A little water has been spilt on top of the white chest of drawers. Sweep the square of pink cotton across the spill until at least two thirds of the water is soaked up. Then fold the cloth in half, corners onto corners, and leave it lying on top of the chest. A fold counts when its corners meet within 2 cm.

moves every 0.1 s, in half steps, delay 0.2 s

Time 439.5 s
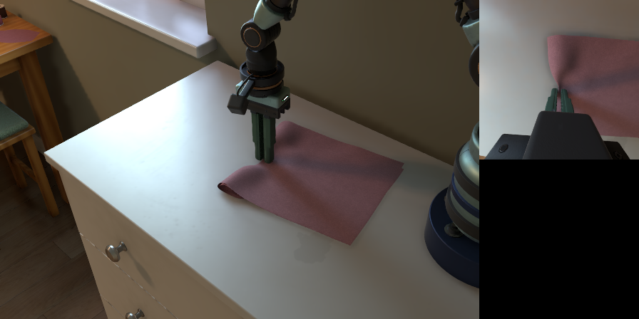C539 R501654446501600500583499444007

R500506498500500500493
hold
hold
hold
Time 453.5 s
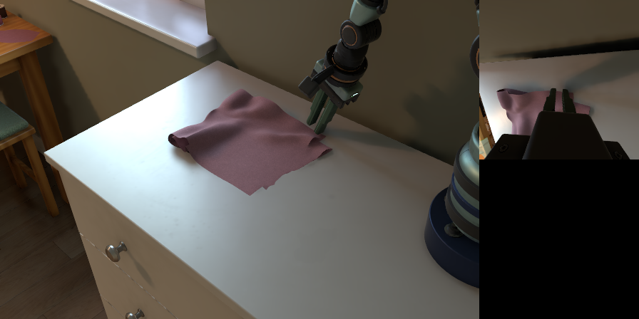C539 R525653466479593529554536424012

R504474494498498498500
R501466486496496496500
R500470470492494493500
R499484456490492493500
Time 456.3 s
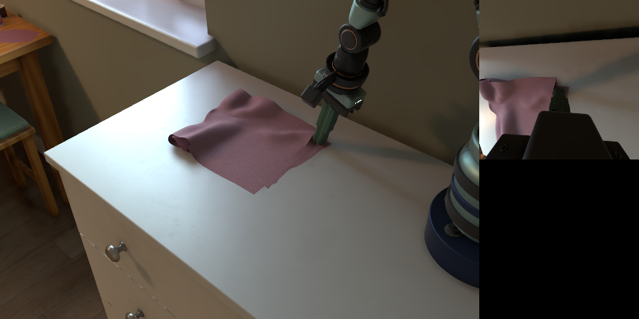C539 R526653457482596523560529425000

R509504519504506502500
R507504519504506502500
hold
R504506506
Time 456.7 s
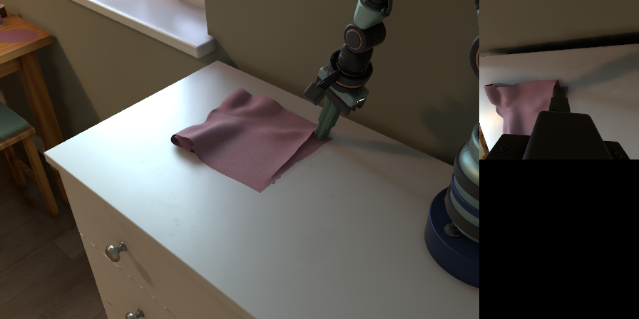C539 R527653461480594526556533424000

hold
hold
hold
R504506500500500500500
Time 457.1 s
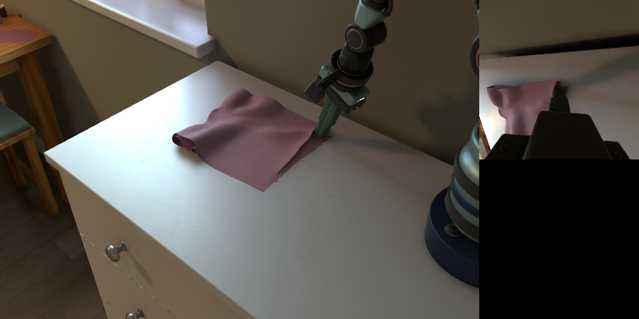C539 R527653461480594527556533424000

hold
hold
hold
hold
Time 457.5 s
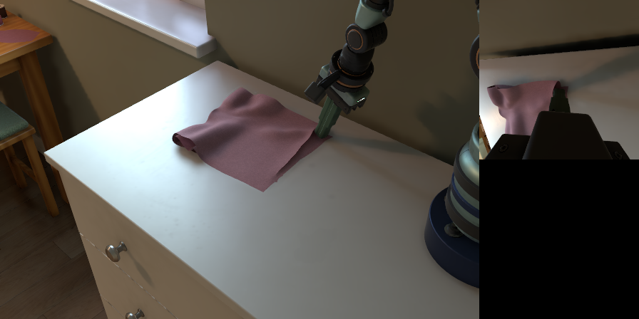C539 R527653461480594527556534424000

hold
hold
hold
hold
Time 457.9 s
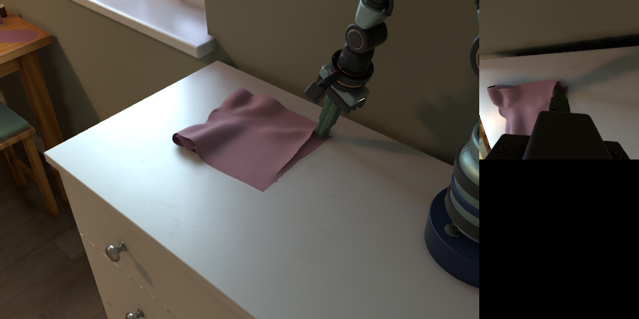C539 R527653461480594527556534424000

hold
hold
hold
hold
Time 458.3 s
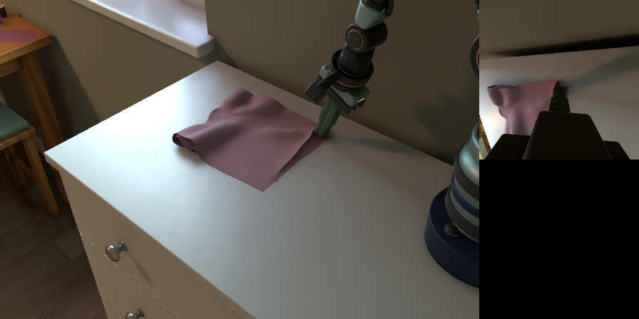C539 R527653461480594527556534424000

hold
R508506507500502500500
R511504511502504500500
R513504513502506500500
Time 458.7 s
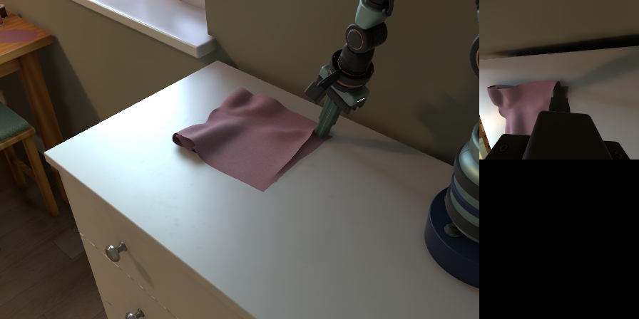C539 R528653462480594527556534424000

R513504513
R509504509500504500500
R506504504500502500500
hold
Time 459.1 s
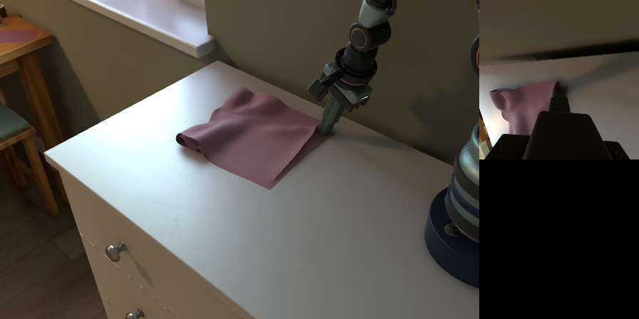C539 R529653464480594529553535422000

hold
hold
R504482496500498500500
R504460496500494498500
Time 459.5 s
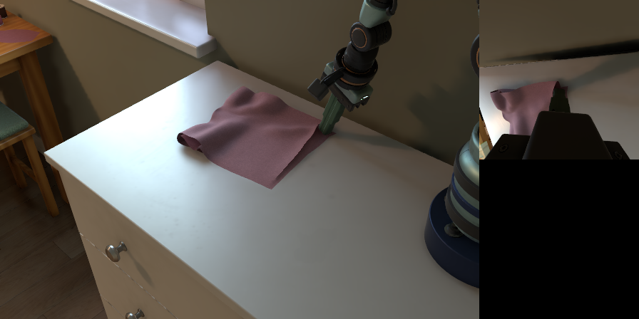C539 R529653464480594529553535423000

R488446505502484496500
R471444516505474492500
R460450521507466492500
R460456523507466490500
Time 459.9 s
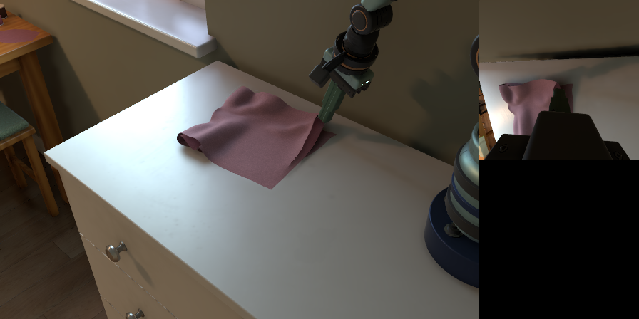C539 R527643465480594528562535429000

R465466520505472492500
R473474516502478494500
R483486509
R494494504502496500500
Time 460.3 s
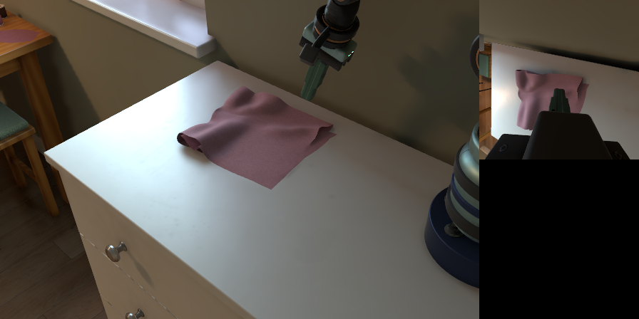C539 R520636469479594527577532445000

hold
hold
R478502502494500498540
R453502507488500495540
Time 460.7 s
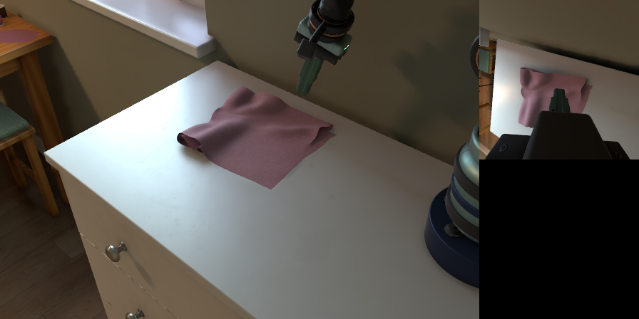C539 R519635470479594527578533447000

R427500511482502493540
R411502514481502489540
R401506515479504487540
R397510515481506487540
